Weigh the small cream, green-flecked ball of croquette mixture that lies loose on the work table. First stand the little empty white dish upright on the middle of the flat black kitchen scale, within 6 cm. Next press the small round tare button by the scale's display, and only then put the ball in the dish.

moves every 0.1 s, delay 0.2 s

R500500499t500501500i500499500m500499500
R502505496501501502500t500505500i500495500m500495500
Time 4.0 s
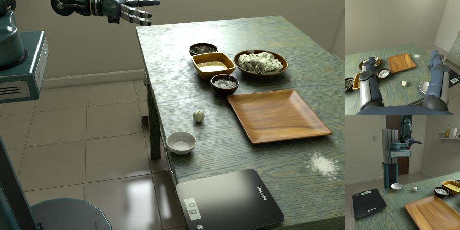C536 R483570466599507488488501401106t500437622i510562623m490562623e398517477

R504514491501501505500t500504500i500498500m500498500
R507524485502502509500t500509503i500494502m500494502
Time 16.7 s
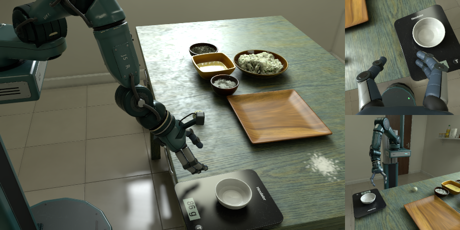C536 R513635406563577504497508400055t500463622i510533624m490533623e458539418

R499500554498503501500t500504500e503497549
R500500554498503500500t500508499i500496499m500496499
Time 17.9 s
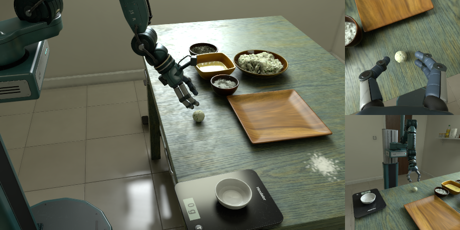C536 R513636464562578492487500401049t500468622i510531623m490531623e456538470

hold
hold
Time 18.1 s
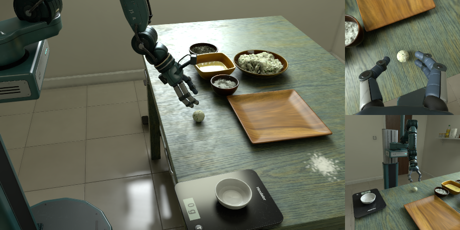C536 R513636464562578492487500401049t500468622i510531623m490531623e456538470

R500499498
R500500497
hold
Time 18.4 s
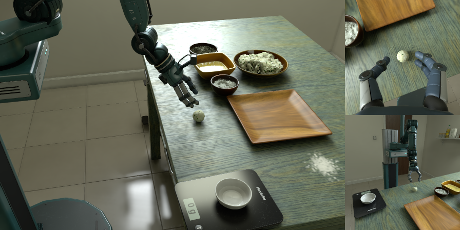C536 R513636464562578492487500401049t500468622i510531623m490531623e456538470

hold
R499499499
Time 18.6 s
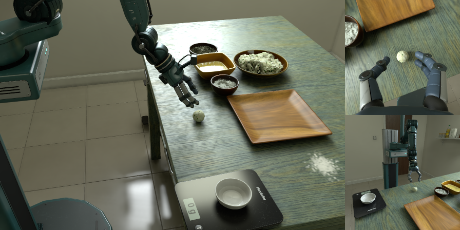C536 R513636463562578492487500401049t500468622i510531623m490531623e457539469

hold
R500504499
R502513498
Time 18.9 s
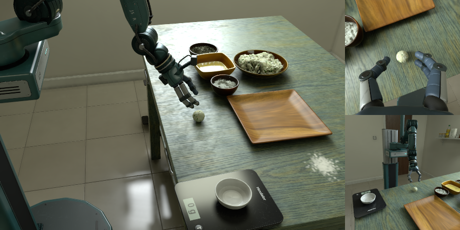C536 R513636463562578492487500401049t500468622i510531623m490531623e457538469

R504520498
R504524498
